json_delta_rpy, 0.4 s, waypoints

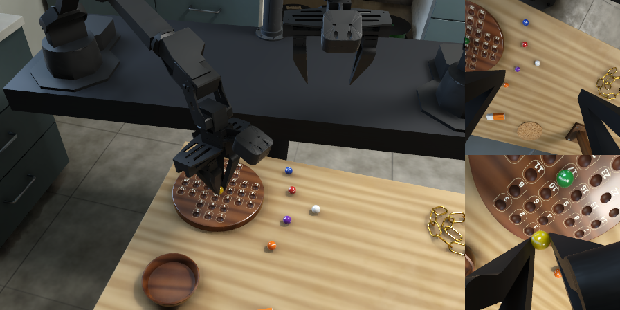R 421 -28 75, 13 15 -98, -86 51 -4, 14. L 332 134 265, 2 6 -100, -4 100 5, 66. Camera 937 80 644, -72 -12 -68, -17 99 0

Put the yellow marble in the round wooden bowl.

{"right": {"position": {"x": 134.0, "y": -42.1, "z": 1.7}, "rotation": {"roll": 9.4, "pitch": -6.6, "yaw": -10.5}, "grip": 0.14}, "left": {"position": {"x": -0.1, "y": 0.1, "z": -0.3}}}
